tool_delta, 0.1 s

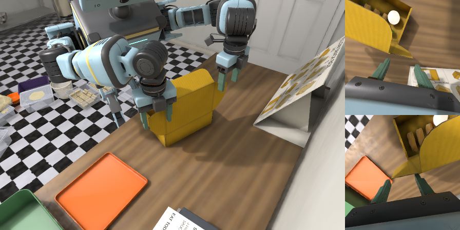R -64 465 467, -1 100 1, 91 1 41, 64. L 175 442 621, 0 100 3, 73 -1 69, 65. Base. Camera 642, -3 69 73, 100 4 0

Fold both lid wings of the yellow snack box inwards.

R501502499500500500500 L505499524501500501500 B500500500
